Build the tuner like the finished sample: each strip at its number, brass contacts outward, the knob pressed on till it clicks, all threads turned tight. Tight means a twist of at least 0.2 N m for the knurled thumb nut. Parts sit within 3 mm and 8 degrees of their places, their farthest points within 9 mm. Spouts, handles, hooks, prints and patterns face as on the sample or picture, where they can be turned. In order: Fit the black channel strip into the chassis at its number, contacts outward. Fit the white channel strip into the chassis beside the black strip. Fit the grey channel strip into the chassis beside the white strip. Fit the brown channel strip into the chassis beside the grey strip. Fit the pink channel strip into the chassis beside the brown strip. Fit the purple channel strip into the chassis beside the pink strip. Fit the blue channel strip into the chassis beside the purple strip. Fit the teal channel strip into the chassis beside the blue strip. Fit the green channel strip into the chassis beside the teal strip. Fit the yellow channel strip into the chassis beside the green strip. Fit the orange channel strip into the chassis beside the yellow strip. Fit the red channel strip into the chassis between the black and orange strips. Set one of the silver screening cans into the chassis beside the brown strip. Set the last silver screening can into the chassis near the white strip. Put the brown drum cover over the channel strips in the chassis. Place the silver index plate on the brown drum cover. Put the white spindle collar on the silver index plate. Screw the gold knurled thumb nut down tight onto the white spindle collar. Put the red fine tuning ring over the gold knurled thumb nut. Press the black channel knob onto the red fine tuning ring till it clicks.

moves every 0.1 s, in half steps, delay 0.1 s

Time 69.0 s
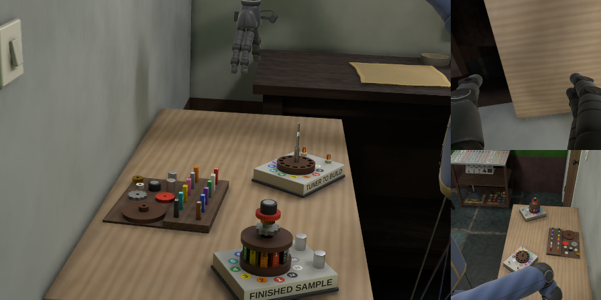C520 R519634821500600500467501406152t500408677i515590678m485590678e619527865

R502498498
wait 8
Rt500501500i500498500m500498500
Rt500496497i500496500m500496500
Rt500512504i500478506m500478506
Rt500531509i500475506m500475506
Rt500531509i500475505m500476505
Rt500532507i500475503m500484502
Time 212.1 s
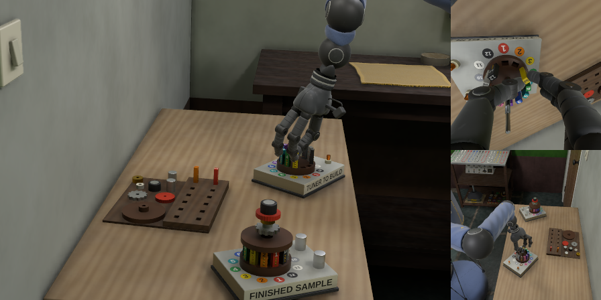C520 R544658686470595502434480428016t500487676i515512678m485538678e589536782

Rt500497501i500503500
Rt500499501i500505501
Rt500501500
Rt500502500
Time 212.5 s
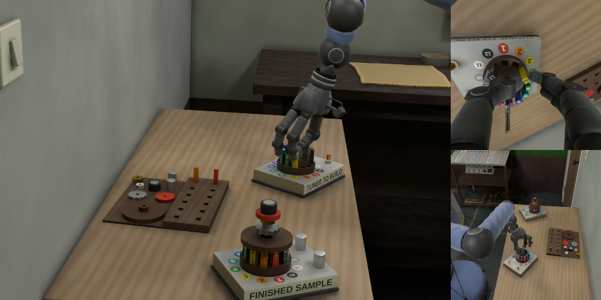C520 R544658685470595502434480428020t500484677i515516678m485539678e589536782

Rt500503499i500502500
hold
Rt500501500
Rt500499500i500501500
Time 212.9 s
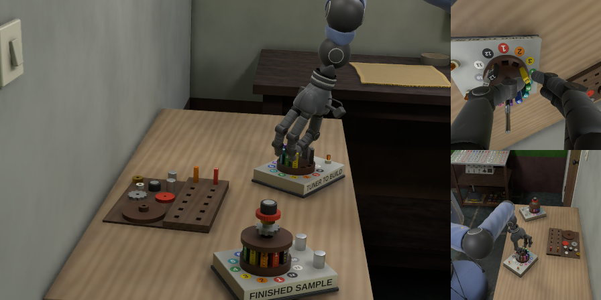C520 R544658686470595502434480428019t500487676i515519678m485539678e589536782

Ri500501500
R502496498
R502486498
R502474496e510484504
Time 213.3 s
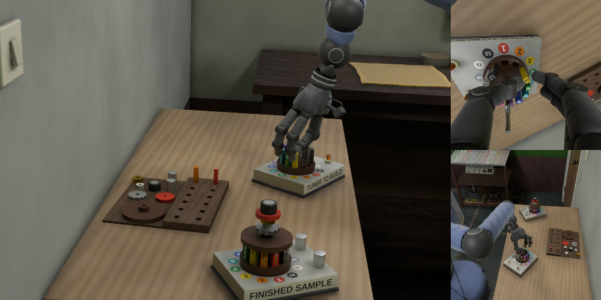C520 R544658686470595502434480428021t500486676i515520678m485539678e589536782

R500454486500498500500i500501500e512472498
R492436474500492500500e512468494
R478432466500476500500e514474500
R462438466500460500500
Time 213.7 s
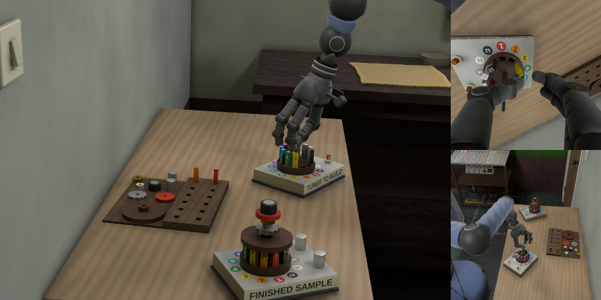C520 R544651684470595501435480427021t500486676i515520678m485538678e591530781

R440452473500446500500
R422470479500436500500e508512516
R410488487500432502500e504508510
R406500491500430502500e496516506
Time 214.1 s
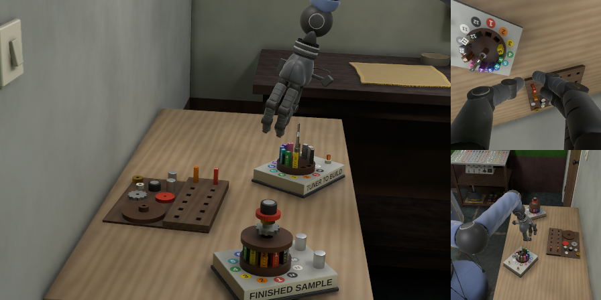C520 R531640677473596490468481407021t500486676i515521679m485539678e594528782

R406510495500430502500e484528500
R406518499498430504500e476530490
R406524501498428504500e470526478
R408530503500428504500e460524460
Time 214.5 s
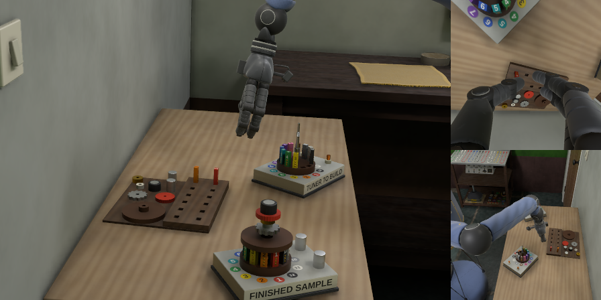C520 R510642676481596477519481404021t500486676i515521679m485539678e590532780

R410536501500430504500e451520443
R412540499498432502500e445518427
R426548497500444502500
R450550497500466504500
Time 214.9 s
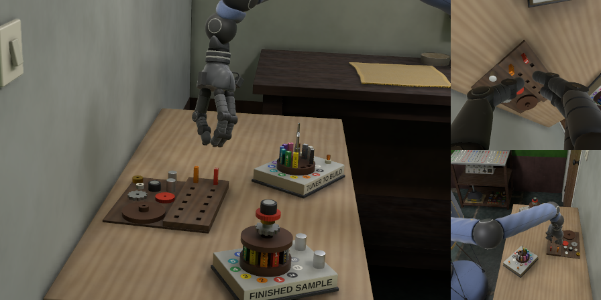C520 R490650677496595470566480428021t500486676i515521679m485539678e580535768

R476544498500484504500
R492530500
R500518498
hold
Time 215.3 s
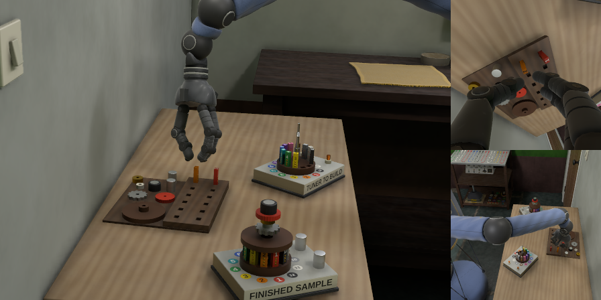C520 R482660677500595469578480440021t500486676i515521679m485538678e574540761

hold
hold
hold
R502504498500502500500
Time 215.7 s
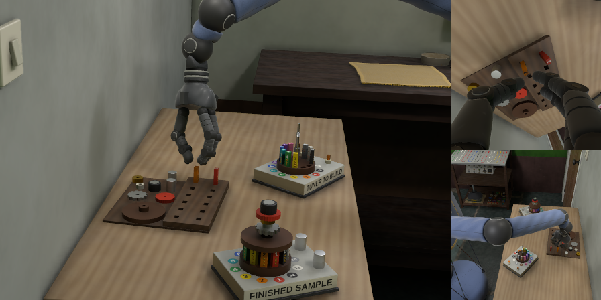C520 R482661676500595469578481440021t500486676i515521679m485539678e573541761

R504512498500506500500
R504518498500512500500
R506520498500514500500
R506518498500510500500
